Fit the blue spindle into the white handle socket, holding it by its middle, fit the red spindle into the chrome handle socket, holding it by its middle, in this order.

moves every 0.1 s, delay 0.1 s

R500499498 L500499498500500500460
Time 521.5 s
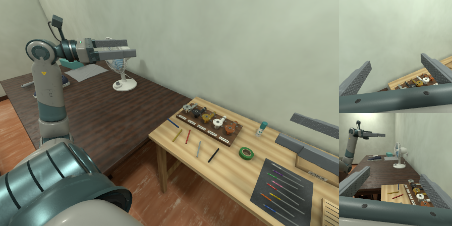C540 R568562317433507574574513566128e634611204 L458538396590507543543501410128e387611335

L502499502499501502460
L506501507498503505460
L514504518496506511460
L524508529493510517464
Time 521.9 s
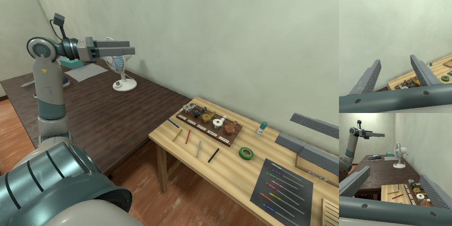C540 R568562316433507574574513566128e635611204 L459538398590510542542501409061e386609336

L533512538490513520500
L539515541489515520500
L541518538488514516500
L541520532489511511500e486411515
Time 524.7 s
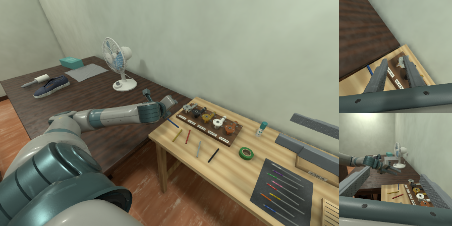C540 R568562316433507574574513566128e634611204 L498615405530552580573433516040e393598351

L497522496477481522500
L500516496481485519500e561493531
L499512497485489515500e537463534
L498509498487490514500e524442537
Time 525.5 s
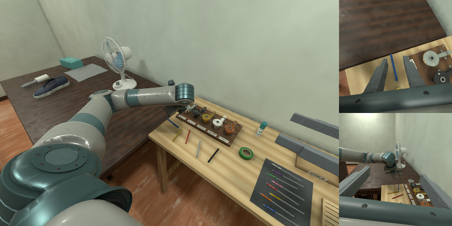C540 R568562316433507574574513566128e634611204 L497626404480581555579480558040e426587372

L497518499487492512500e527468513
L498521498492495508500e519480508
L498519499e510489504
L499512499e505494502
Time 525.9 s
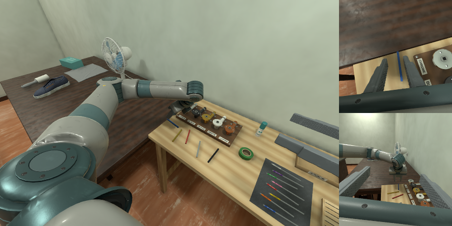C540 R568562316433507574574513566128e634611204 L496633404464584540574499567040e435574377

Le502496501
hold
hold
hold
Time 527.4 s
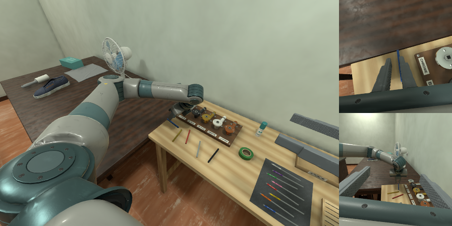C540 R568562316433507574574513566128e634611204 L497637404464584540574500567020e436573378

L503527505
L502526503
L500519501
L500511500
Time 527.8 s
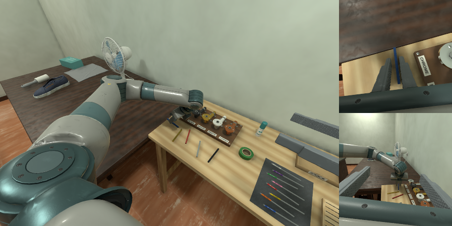C540 R568562316433507574574513566128e634611204 L498645406464584540574500567020e438573378

hold
L500501499
hold
hold
L500500499499500500480
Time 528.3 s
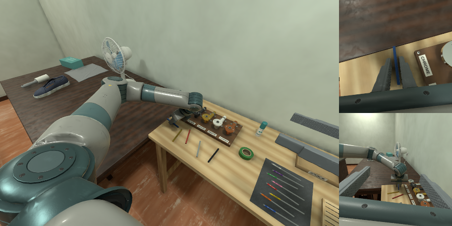C540 R568562316433507574574513566128e634611204 L498647406464584540574500567020e438574378

hold
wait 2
L499498499
L499495499
L500487499
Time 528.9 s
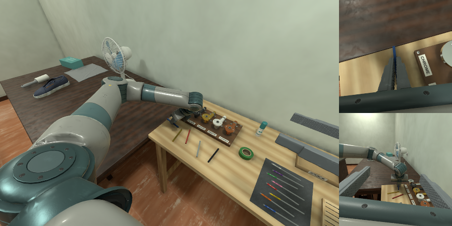C540 R568562316433507574574513566128e634611204 L498647406464584539574501567006e438574378

L502477499
L506471497e505486503
L511469496e512479505
L513474495e515478505
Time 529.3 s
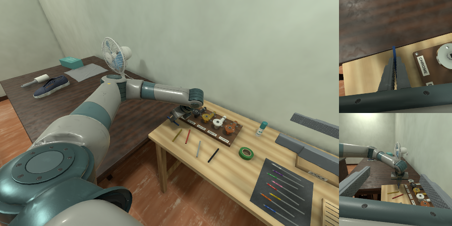C540 R568562316433507574574513566128e634611204 L498641406464585539574501567006e438572378

L511482496e515481504
L508490497e511486503
hold
hold
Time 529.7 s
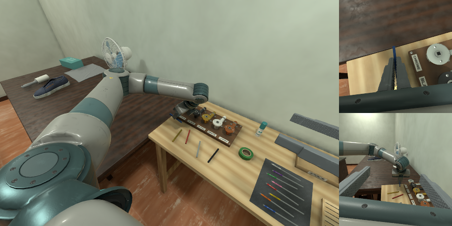C540 R568563316433507574574513566128e634611204 L502635405464585539574501567006e442566380

hold
hold
hold
L505494497502498497500e504493501
L511489495505495493500e505489501
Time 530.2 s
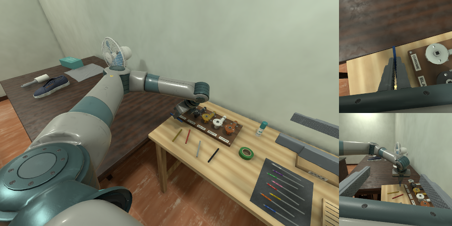C540 R568562316433507574574513566128e634610204 L503635405464585539574501567006e443564380

L523480491509489485500e506487502
L532475488512484478500e507492501
L538472485513479472500e504496501
L540471484513477468500
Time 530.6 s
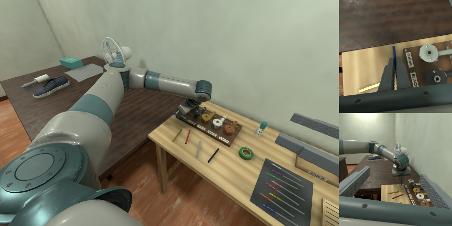C540 R568562316433507574574513566128e634610204 L508630403471586543567486573006e444561380

L540474483512476466500
L539476483511475464500
L539478484509475463500
L538480485507475462500
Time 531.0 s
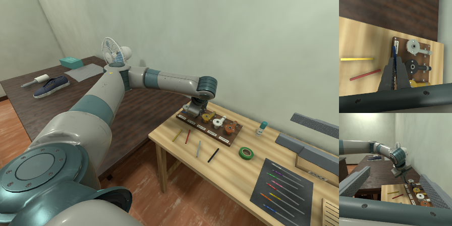C540 R568562316433507574574513566128e634611204 L522621398491586551534455583006e444561380

L538482485504476461500
L537484486502476461500
L536486486500477460500
L536487487498478460500
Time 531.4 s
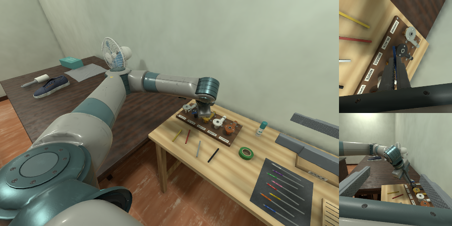C540 R568562316433507574574513566128e634611204 L534616394512582556488445583006e445566380

L536489487496479460500
L536491489494479459500e501529494
L535494489492481459500e499536491
L533498492491483461500e498540489
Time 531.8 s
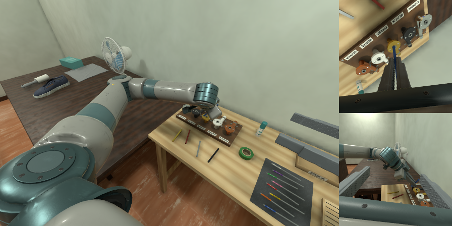C540 R568562316433507574574513566128e634611204 L546612390532574560446462576006e445575378

L528503495492487468500
L522507498493490476500
L514507500496494486500
L508505500
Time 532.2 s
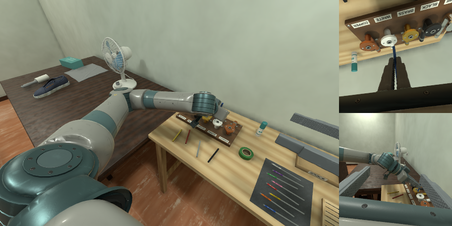C540 R568562316433507574574513566128e634611204 L556613388548564560426494566006e445587375

hold
L501500499500500499500
hold
hold
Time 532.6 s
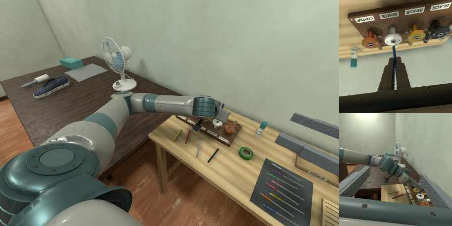C540 R568562316433507574574513566128e634611204 L558614388551562560424500565006e445589374

hold
L499500500501500499500
L499502500503500498500
L500504501505500496500
L500505501506501495500
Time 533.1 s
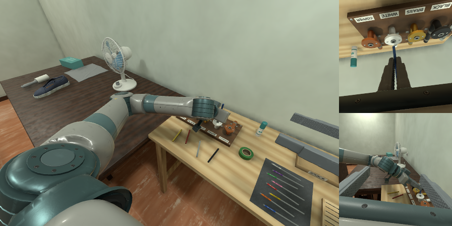C540 R568562316433507574574513566128e634611204 L558615389552560561424500565006e445590374

L500505501506501495500
L500505500
L499506499
L499506499
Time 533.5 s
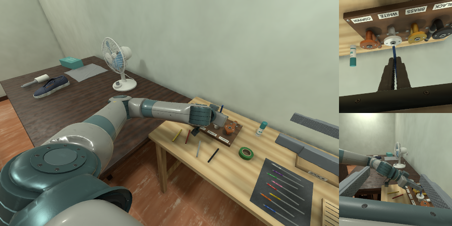C540 R568562316433507574574513566128e634611204 L558617389555554564424500565006e442593373

L499506499
L499506499
L499507499
L499507499
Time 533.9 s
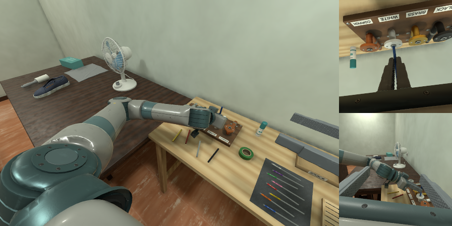C540 R568562316433507574574513566128e634611204 L558619389555553564424500565006e441595372

L500508500
L500507500
L500506499
L500506499
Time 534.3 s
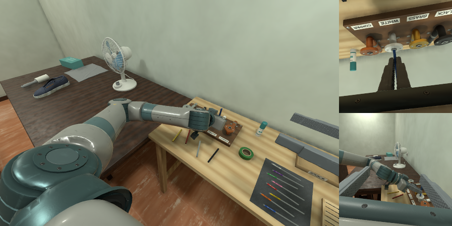C540 R568562316433507574574513566128e634611204 L558622389555554564424500565006e441596371

L500507499
L499507500e500501499
L499506500
L499505500
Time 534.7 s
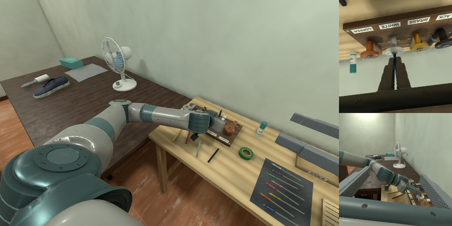C540 R568562316433507574574513566128e634611204 L558624389555554564424500565006e441597371

hold
hold
hold
L500501499500500500534
L499500498
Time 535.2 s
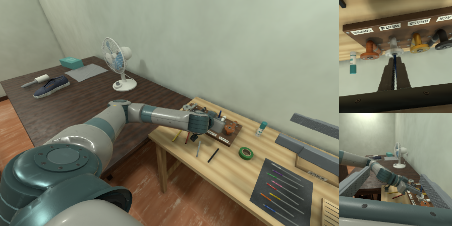C540 R568562316433507574574513566128e634611204 L558625389555553564424500565006e440597371

L494498494
L487495487501500501500
L476495480504504508500
L467494476509509516500
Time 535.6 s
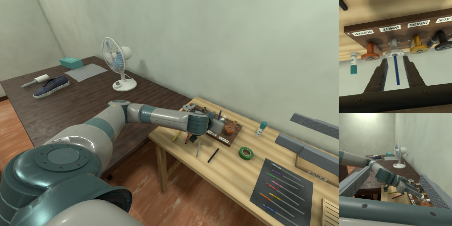C540 R568562316433507574574513566128e634611204 L557625387555553564424500565040e439598370

L464495477513516524500e485474508
L465496481516520530500e487468511
L469497487518523534500
L471497491518524536500
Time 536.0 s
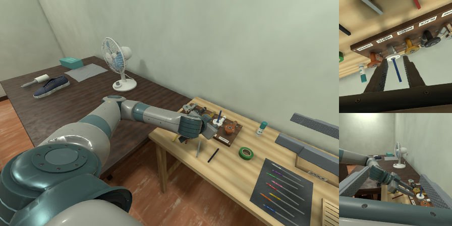C540 R568562316433507574574513566128e634611204 L547624380552557563437476574040e434591372

L474497494517526536500
L476498496516526535500
L478498498516527535500
L479499499515527535500e497470507
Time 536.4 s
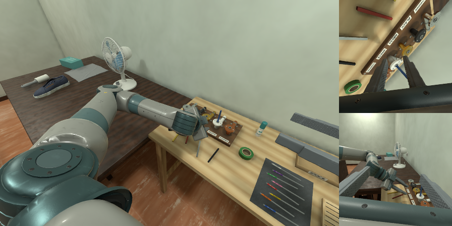C540 R568562316433507574574513566128e634611204 L538623378546564562476442578040e432581375

L480499500514529534500e497469505
L482500499513529534500e499471505
L482501500512530534500e499473504
L483501500512531533500e499474503
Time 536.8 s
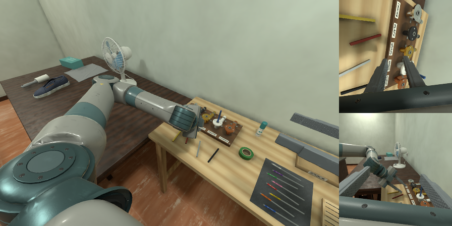C540 R568562316433507574574513566128e634611204 L531623378539571559525430567040e430571377

L484502501511531533500
L485503500510532532500
L486504500509532532500
L487506501509533532500
